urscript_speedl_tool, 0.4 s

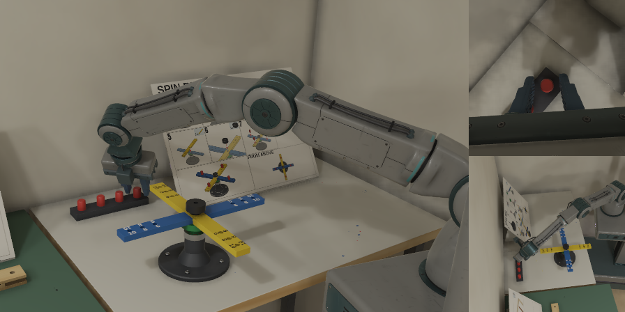R -195 605 1293, 9 86 50, 98 0 -18, 34. Camera 641, 2 37 93, 100 -5 0

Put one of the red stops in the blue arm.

speedl(in_tool([0.004, -0.001, -0.007, 0.00, 0.00, 0.00]), a=5)
rq_move(255)
